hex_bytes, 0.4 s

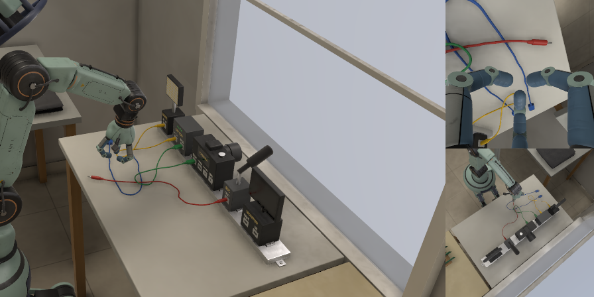R -259 990 1494, -23 96 14, -81 -27 52, 22, tips 0 -19 133, 16 10 132, -16 10 133. Base. Camera 1071, 5 53 85, 100 -10 0

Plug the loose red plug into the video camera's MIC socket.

94C87D9156B594E3D4D90800800800800800800800800800800800800
